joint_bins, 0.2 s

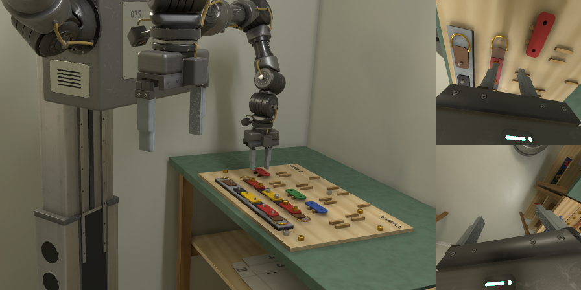R joints -37 137 35 107 -67 30 142, 486 -407 425, 0 0 -100, 0 100 0, 110. L joints 38 96 -101 118 -29 -20 64, 157 556 72, 0 0 -100, 57 82 0, 43. Torso joints 924. Base. Camera 941 -1050 627, -49 83 -27, 85 52 5

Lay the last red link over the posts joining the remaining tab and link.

127 128 128 127 128 128 127 255 135 134 112 105 139 151 110 99 128 128 128 128
